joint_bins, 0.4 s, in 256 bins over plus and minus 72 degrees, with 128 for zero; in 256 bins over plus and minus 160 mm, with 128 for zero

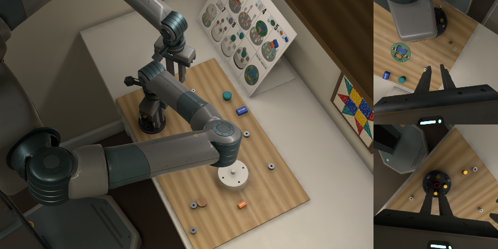R joints 76 21 -101 112 -108 80 -22, 483 -36 36, -1 0 -100, 91 43 -1, 18. L joints 93 16 -113 90 93 -68 -82, 617 34 97, 0 -1 -100, -41 91 -1, 29. Torso joints 775. Base. Camera 34 -846 1534, 30 42 -86, 79 -61 -2

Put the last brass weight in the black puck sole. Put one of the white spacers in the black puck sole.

133 129 132 132 134 132 129 36 128 128 128 128 128 128 128 58 128 128 128 128
